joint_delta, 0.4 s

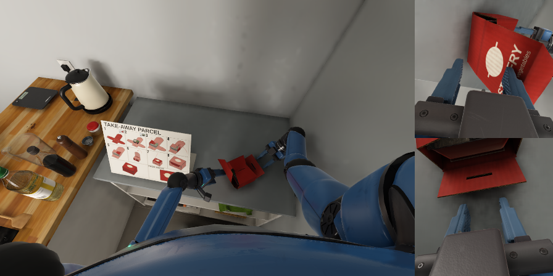R joints 33 31 37 22 -97 -144, 454 -358 875, -18 57 -80, 95 30 0, 46. L joints -31 -12 103 38 -56 37, 371 -94 970, 23 -73 -64, 19 -61 77, 62. Torso joints 841. Base. Camera 99 -10 1753, 53 -7 -85, -14 -99 0

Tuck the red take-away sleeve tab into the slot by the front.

R501505485500509496500 L500501499500500501500 B500500500
